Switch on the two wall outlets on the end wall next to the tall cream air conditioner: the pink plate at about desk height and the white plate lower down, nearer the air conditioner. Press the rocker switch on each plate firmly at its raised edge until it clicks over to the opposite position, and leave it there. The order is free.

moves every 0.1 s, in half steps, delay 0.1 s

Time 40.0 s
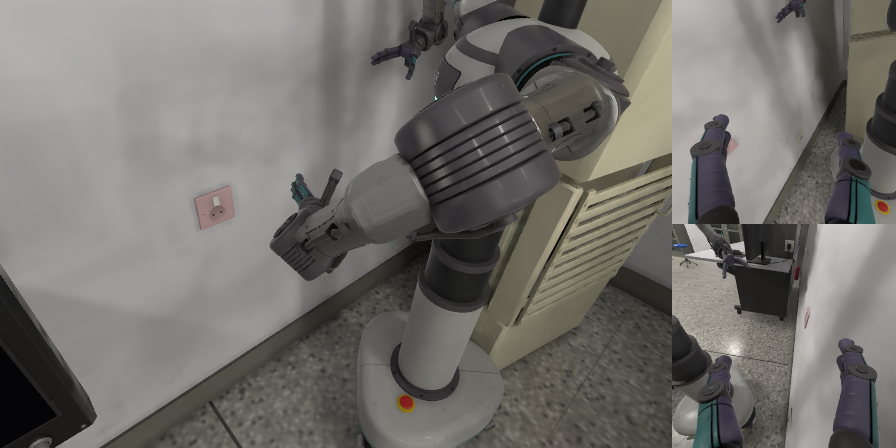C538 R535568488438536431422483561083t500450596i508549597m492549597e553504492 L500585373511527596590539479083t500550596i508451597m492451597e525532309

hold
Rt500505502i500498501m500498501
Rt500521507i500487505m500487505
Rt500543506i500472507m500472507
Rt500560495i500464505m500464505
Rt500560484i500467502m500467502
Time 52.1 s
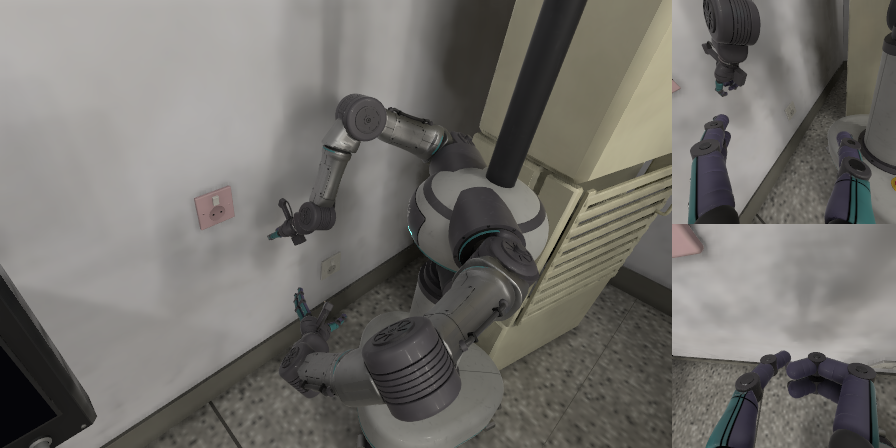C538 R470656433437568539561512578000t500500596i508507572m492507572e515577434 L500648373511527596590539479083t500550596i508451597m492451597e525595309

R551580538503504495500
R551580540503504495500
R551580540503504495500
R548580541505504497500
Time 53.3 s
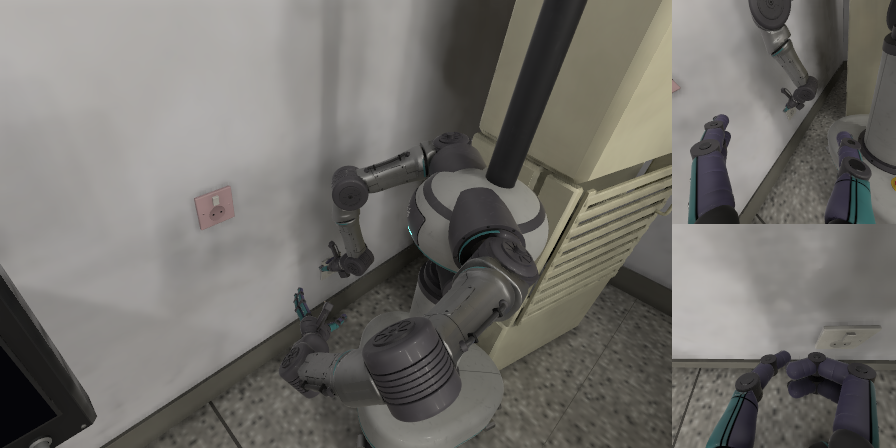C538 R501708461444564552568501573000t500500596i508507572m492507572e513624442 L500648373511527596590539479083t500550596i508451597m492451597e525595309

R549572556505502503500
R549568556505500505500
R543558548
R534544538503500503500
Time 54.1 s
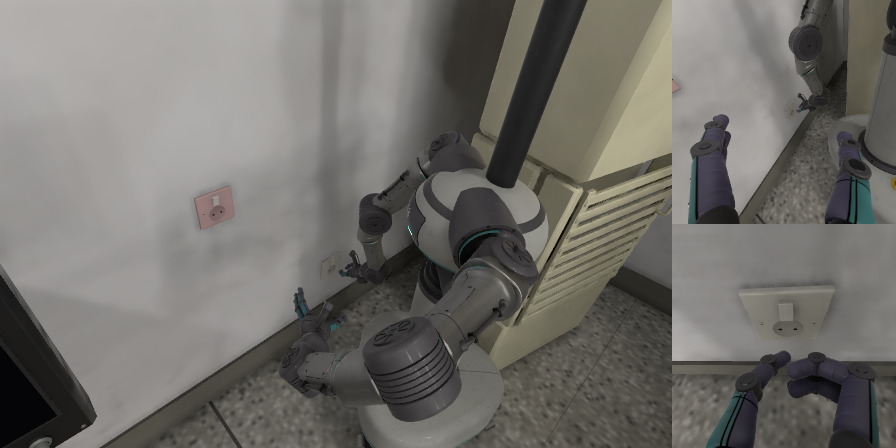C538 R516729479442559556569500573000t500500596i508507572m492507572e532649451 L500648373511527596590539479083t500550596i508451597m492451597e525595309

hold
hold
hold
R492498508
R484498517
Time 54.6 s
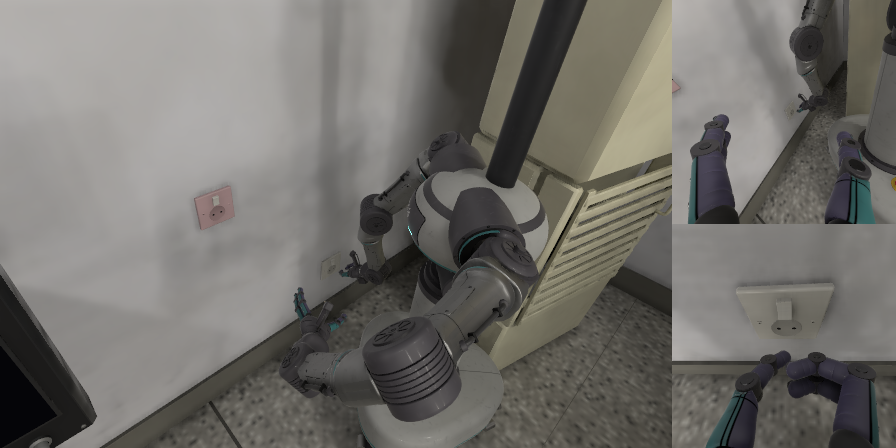C538 R516729479442559556569500573000t500500596i508507572m492507572e533649451 L500648373511527596590539479083t500550596i508451597m492451597e525595309

R479498522
R481500520
R484500517
R489500514
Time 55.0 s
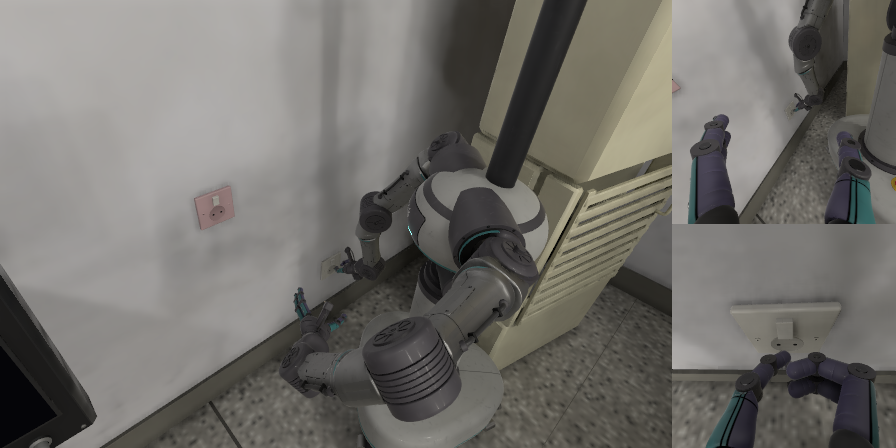C538 R512729483442559556569500573000t500500596i508507572m492507572e532649453 L500648373511527596590539479083t500550596i508451597m492451597e525595309

R492500510
R492500508
R492498508
R494498509
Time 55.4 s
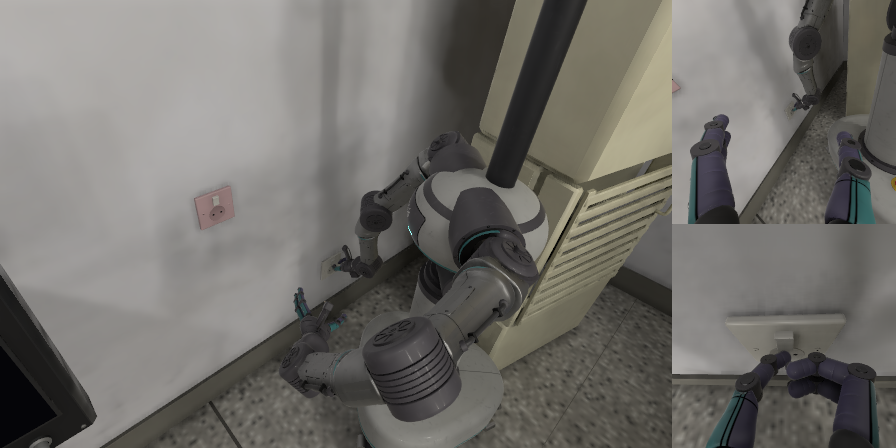C538 R510729485442559556569500573000t500500596i508507572m492507572e533649454 L500648373511527596590539479083t500550596i508451597m492451597e525595309

hold
hold
R508496492
R524490475
R543480454
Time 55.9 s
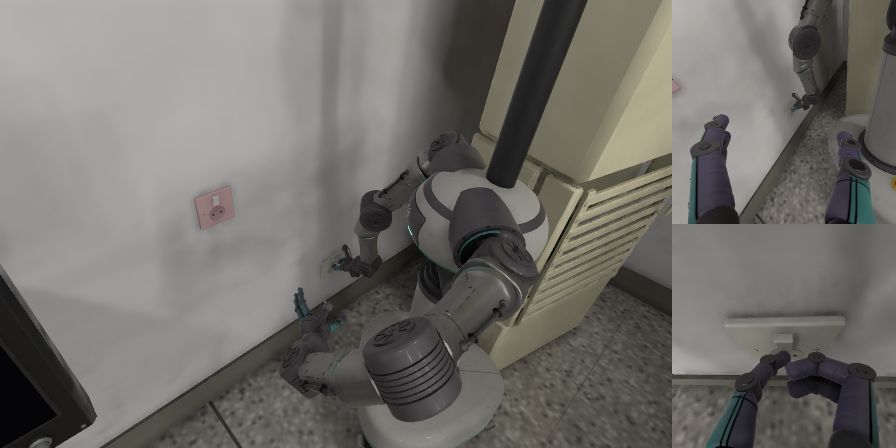C538 R510729485442559556569500573000t500500596i508507572m492507572e532649454 L500648373511527596590539479083t500550596i508451597m492451597e525595309

R553468444
R556458443
R553454446e479480467
R545458455e485486468
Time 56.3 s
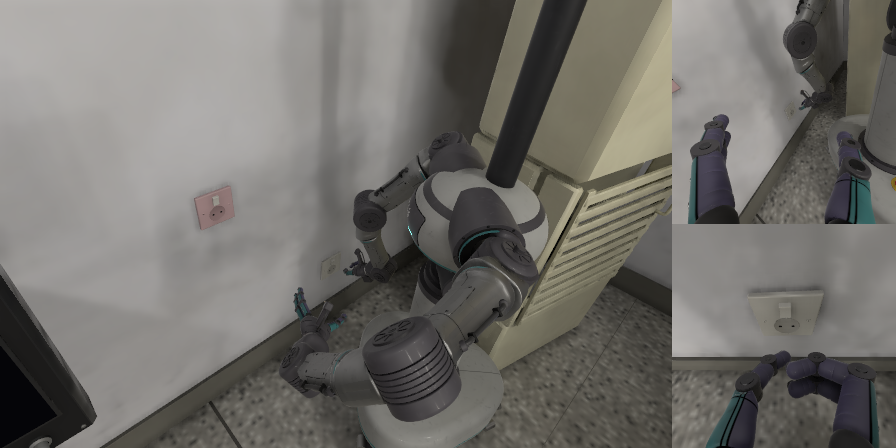C538 R521723474442559556569500573000t500500596i508507572m492507572e527645449 L500648373511527596590539479083t500550596i508451597m492451597e525595309

R537466463
R527476471
R518484482
R510492490
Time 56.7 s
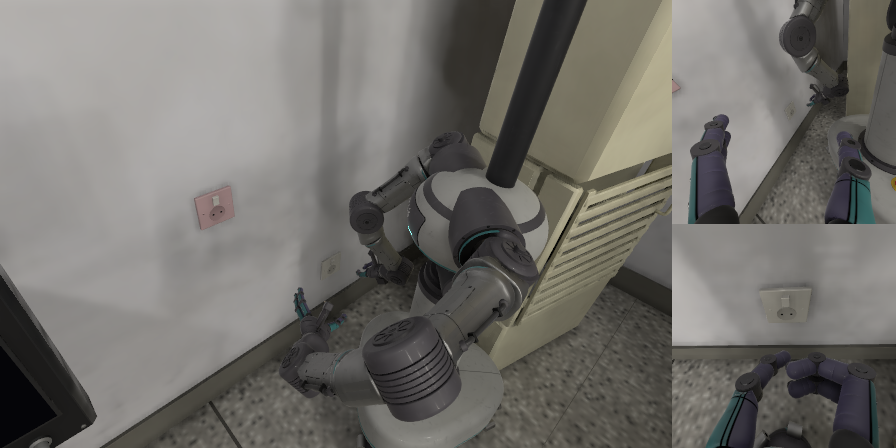C538 R529715466442559556569500573000t500500596i508507572m492507572e525643444 L500648373511527596590539479083t500550596i508451597m492451597e525595309

hold
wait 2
Rt500498501i500501503m500501503
Rt500486504i500506514m500506514
Rt500468505i500522525m500522525
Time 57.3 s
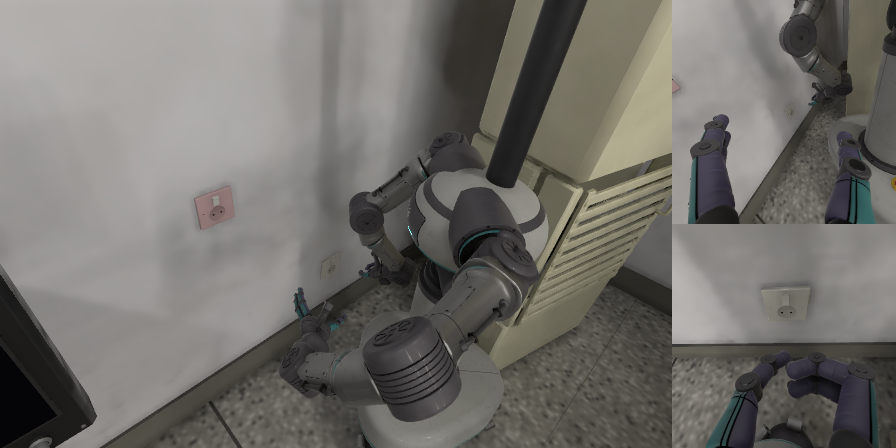C538 R530714464442559556569500573000t500500596i508507572m492507572e525642443 L500648373511527596590539479083t500550596i508451597m492451597e525595309

Rt500457500i500534523m500534523
Rt500462496i500536512m500536512
hold
hold
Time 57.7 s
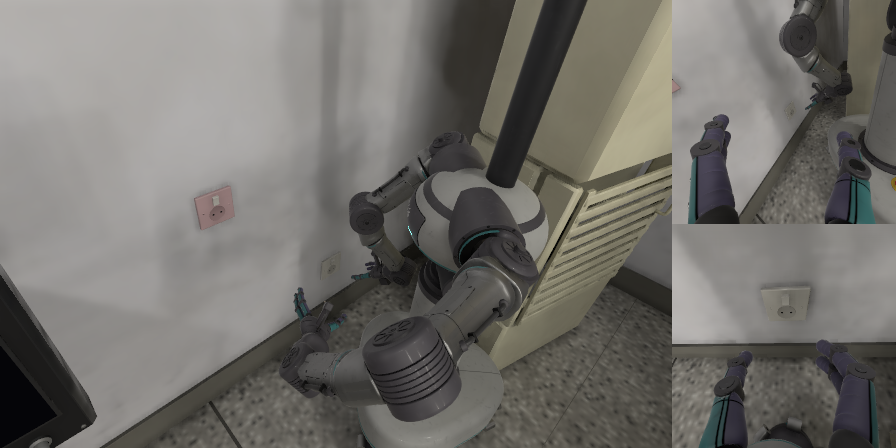C538 R530714464442559556569500573065t500461600i508537598m492537598e525642443 L500648373511527596590539479083t500550596i508451597m492451597e525595309

Rm500504499
hold
Ri500501500
hold
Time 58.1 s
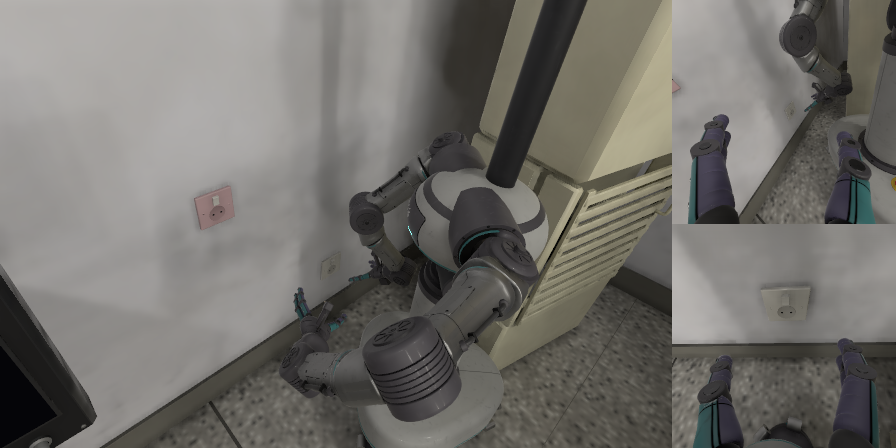C538 R530714464442559556569500573083t500450596i508548597m492549597e525642443 L500648373511527596590539479083t500550596i508451597m492451597e525595309

hold
hold
hold
hold
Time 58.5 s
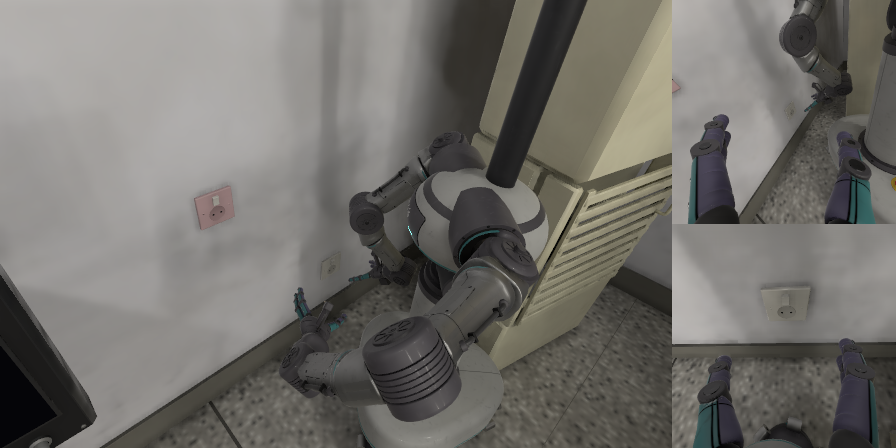C538 R530714464442559556569500573083t500450596i508549597m492549597e525642443 L500648373511527596590539479083t500550596i508451597m492451597e525595309

hold
hold
hold
hold
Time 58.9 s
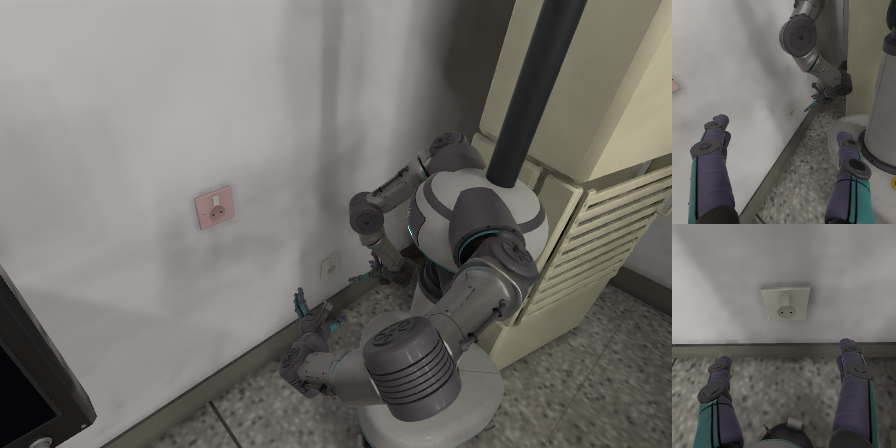C538 R530714464442559556569500573083t500450596i508549597m492549597e525642443 L500648373511527596590539479083t500550596i508451597m492451597e525595309

done
